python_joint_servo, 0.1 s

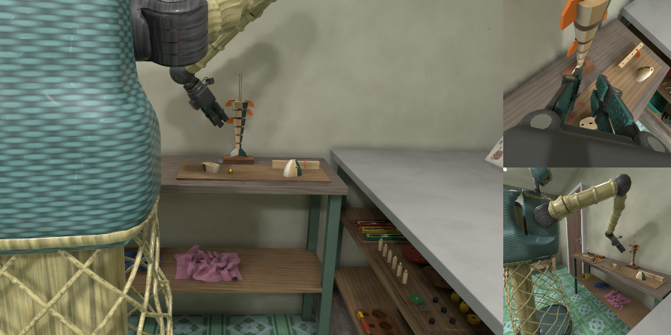R joints 117 33 38 108 68 75 -43, 779 -308 186, 34 -56 -76, -86 -51 -1, 25. Torso joints 722. Base. Camera -826 -316 463, 96 -7 -28, -6 -100 3
arm.servo_j([2.038, 0.571, 0.661, 1.891, 1.185, 1.315, -0.755])
arm.gripper.move(0.025)
torso.move(0.722)
base.move(0.000, 0.000, 0.000)

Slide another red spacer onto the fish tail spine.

arm.servo_j([2.005, 0.596, 0.632, 1.929, 1.052, 1.225, -0.798])
